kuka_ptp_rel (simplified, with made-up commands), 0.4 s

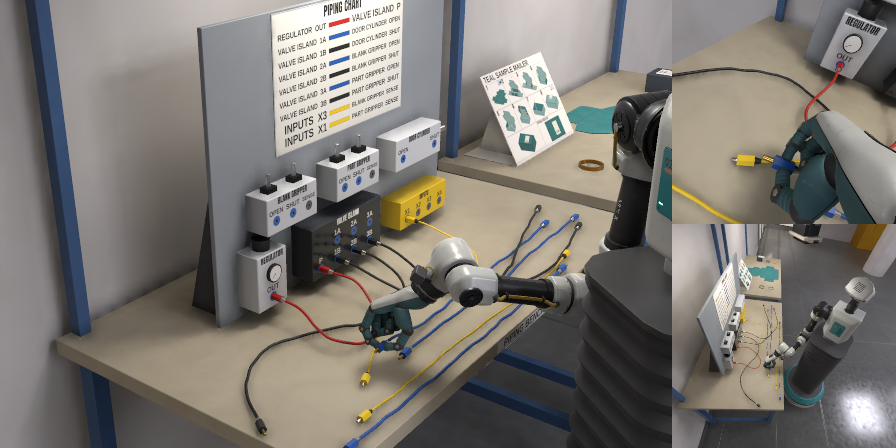R joints -3 6 109 -10 -67 58, 451 -284 44, 26 27 -93, 68 -74 -2, 2, tips 17 35 106, 18 58 108, 7 45 62, -10 42 55, -22 42 50. Torso joints 414. Base. Camera 909 1140 963, -23 -89 -40, -97 25 -1

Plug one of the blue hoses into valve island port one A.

PTP_REL {A1 1.14, A2 4.80, A3 2.60, A4 -2.09, A5 -9.84, A6 16.22}
GRIP(0.0)
SET_thumb({thumb_x 0.0, thumb_y 0.6, thumb_z -0.5})
SET_index({index_x -0.1, index_y 0.4, index_z 0.9})
SET_middle({middle_x 0.0, middle_y 1.4, middle_z -0.2})
SET_ring({ring_x -0.2, ring_y 1.3, ring_z 0.8})
